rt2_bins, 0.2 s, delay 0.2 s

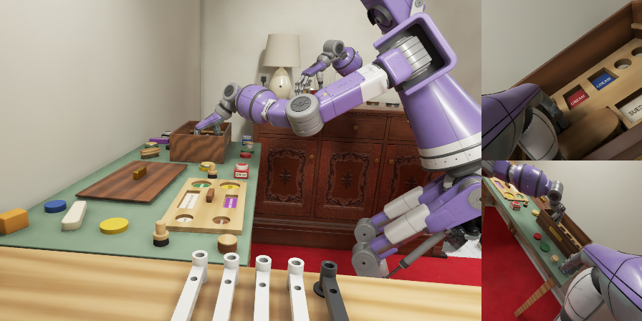R 418 -199 991, 0 0 -100, 70 71 0, 96, tips 15 -12 123, 24 106 124, 6 106 125, -10 40 66. L 684 231 798, -1 -3 -100, -93 -36 2, 54, tips 14 5 124, 21 -65 124, 3 -63 124, -10 -41 66. Base. Camera 109 1218 1072, 39 -88 -27, -91 -42 4

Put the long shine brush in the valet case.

0 128 128 128 128 128 128 0 128 128 128 128 128 128 128 128 128 128 128 128 127 128 156 128 128 128 107 128 128 128 128 127 128 129 130 127 128 128 128 128 128 128
